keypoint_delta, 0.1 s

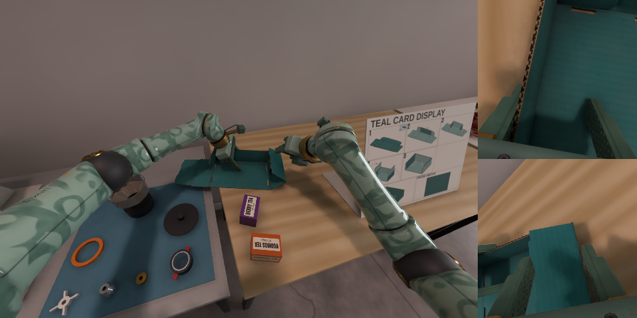R 162 363 418, -24 71 66, 93 37 -6, 51. L 0 453 470, 49 87 8, -8 13 -99, 62. Base. Head 9 43. Camera 475, 0 68 73, 100 0 0

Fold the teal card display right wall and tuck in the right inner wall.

R519523504488484504483497505 L501507498500501498500498507 B500500500 E500500
